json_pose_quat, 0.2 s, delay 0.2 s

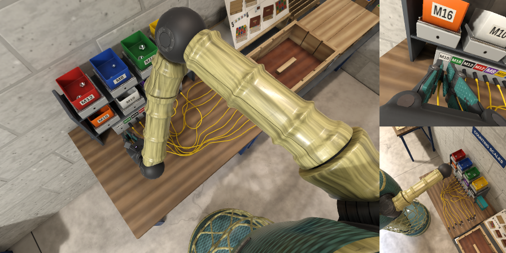R 748 -17 91, 89 -9 -45, -10 -100 -1, 12. Camera 306 33 984, 29 -28 -92, -72 -70 -2
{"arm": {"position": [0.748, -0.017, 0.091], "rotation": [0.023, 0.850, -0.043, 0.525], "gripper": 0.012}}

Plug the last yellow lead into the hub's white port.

{"arm": {"position": [0.751, -0.018, 0.088], "rotation": [0.024, 0.850, -0.044, 0.525], "gripper": 0.000}}
